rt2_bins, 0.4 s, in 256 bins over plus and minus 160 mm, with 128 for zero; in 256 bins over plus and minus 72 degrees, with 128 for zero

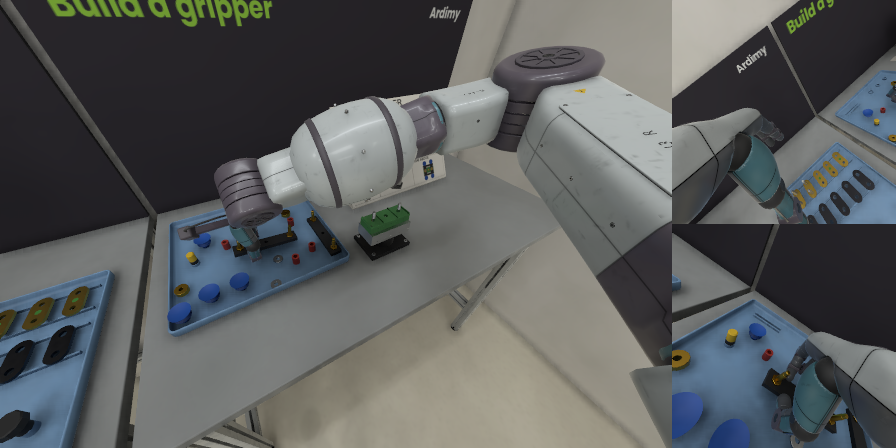R 654 83 27, 0 0 -100, 97 25 0, 12, tips 24 34 133, 26 79 135, 9 54 83. L 506 548 356, 0 0 -100, -100 0 0, 119, tips 21 14 152, 30 -130 154, 6 -130 154. Base. Head -15 42. Camera 239 -21 441, 72 -19 -67, -26 -97 0

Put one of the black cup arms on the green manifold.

0 129 88 168 128 128 105 255 128 128 128 128 128 128 128 129 125 128 128 128 128 128 128 0 128 128 128 128 128 128 128 128 128 128 128 128 128 128
